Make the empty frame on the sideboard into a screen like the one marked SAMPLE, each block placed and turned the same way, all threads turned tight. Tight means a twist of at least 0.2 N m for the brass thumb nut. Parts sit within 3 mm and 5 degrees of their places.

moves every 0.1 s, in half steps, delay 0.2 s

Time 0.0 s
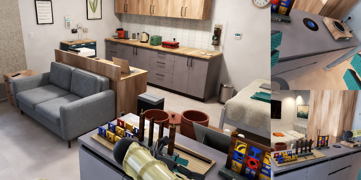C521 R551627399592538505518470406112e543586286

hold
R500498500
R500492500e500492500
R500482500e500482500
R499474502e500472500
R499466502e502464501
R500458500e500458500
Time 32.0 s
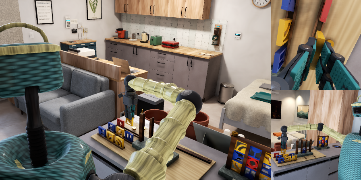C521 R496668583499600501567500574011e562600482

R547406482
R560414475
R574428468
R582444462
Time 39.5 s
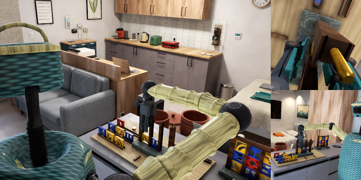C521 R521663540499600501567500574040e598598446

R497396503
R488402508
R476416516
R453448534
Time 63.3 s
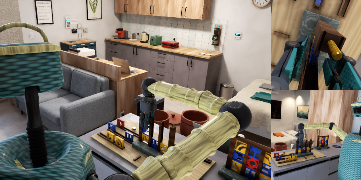C521 R521659540499600500567500574040e598598446

R489398507
R480402517
R463428534
R446462551
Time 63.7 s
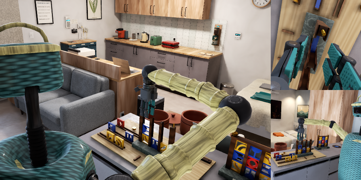C521 R520640541499600501567500574039e596591446

R436502563
R431528570
R432542571e438512570
R435548573e438522570
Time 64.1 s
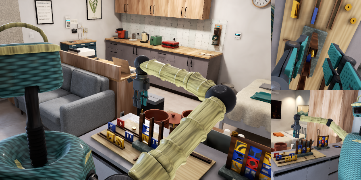C521 R509634552499600500567501574039e585585456

R440548577
R444548581
R449548582503502500500
R451548582
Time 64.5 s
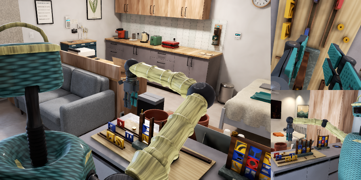C521 R495643569499600499567501574039e571588471

R456554583
R461560580
R469574568
R474584552
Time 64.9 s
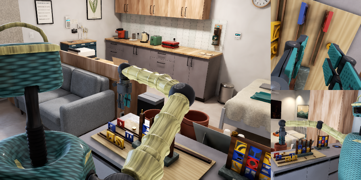C521 R485654587499600499568501574039e554594485

R484584531
R494572516
R500552506
R500532500
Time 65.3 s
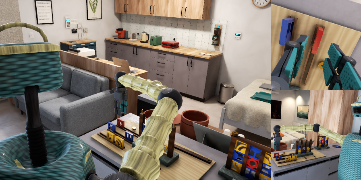C521 R480671596499600500568501574039e543604493

R498514499
hold
hold
R500516500
